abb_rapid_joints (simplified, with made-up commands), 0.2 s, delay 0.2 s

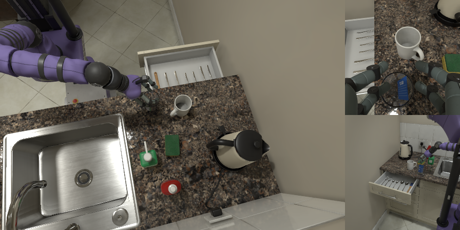R joints 2 47 75 85 143 -42 -104, 477 502 312, 8 66 -75, 99 -12 0, 40, tips 19 -28 147, 18 28 147, -18 28 146, -18 -28 147. Torso joints 492. Camera 795 459 1060, -27 13 -95, 22 97 7
MoveAbsJ [2.0,47.3,74.9,84.9,143.4,-41.8,-103.7], v10, fine, tool0;
g_MoveTo 40.0;
Set_thumb [18.6,-28.4,147.0];
Set_index [18.4,27.6,146.6];
Set_middle [-18.4,27.7,146.5];
Set_ring [-18.4,-27.9,146.6];
Set_torso [491.9];

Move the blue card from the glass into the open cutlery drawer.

MoveAbsJ [1.4,49.3,76.2,82.5,143.6,-45.1,-107.3], v50, fine, tool0;
Set_thumb [18.6,-28.4,146.5];
Set_index [18.4,27.6,146.3];
Set_middle [-18.4,27.8,146.2];
Set_ring [-18.4,-28.4,146.3];
